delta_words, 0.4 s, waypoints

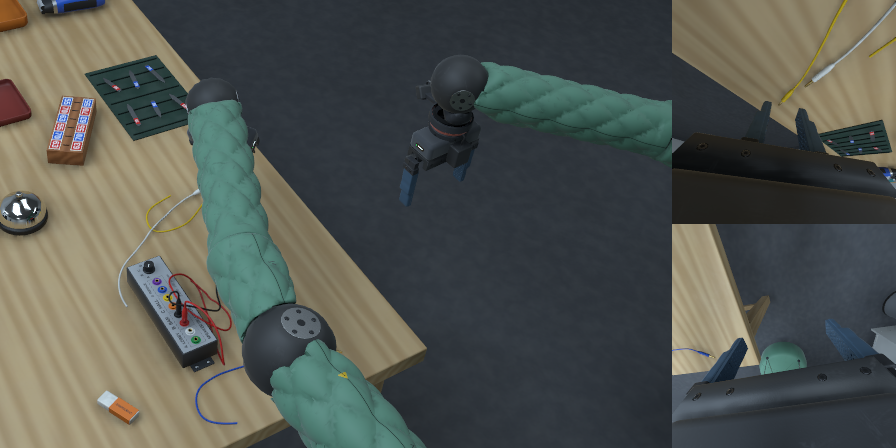R 293 1053 1172, 0 100 0, 79 0 61, 110. L -48 1148 1291, 14 90 40, -95 0 32, 35. Camera 1214, 9 70 71, 99 -12 0

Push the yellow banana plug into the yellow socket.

R right 0 tipaway 0 L right 2 down 18 away 26 tipaway 12 ccw 5 tipright 3
